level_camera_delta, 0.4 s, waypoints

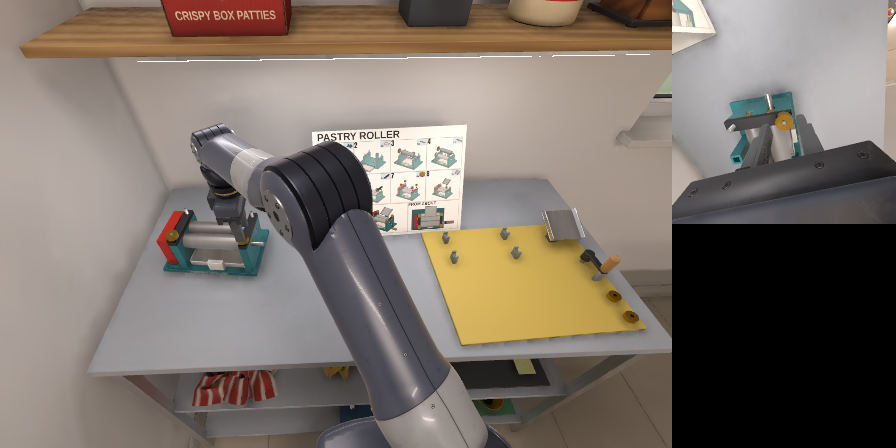R -218 555 517, 0 100 1, 5 1 -100, 36. Base. Head -3 46. Camera 718, 0 72 69, 100 0 0

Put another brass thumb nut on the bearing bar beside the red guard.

R648477476500470500510 B500500500
